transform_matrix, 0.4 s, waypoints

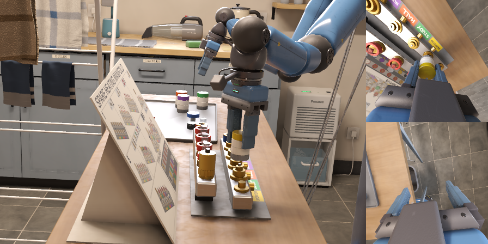R 518 -323 953, 34 0 -94, 0 -100 0, 94. L 457 723 991, 1 2 -100, -57 82 1, 39. Base. Camera 581 1864 1338, 0 -96 -27, -100 -1 5
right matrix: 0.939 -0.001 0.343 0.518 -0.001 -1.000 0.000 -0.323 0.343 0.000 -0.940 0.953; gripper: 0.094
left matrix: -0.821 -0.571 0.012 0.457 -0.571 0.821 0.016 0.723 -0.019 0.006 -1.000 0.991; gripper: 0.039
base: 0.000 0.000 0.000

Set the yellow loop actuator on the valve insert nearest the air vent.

right matrix: 0.940 -0.001 0.342 0.518 -0.001 -1.000 0.000 -0.323 0.342 0.000 -0.940 0.953
left matrix: -0.815 -0.579 -0.001 0.456 -0.579 0.815 0.001 0.727 0.000 0.002 -1.000 0.986; gripper: 0.029
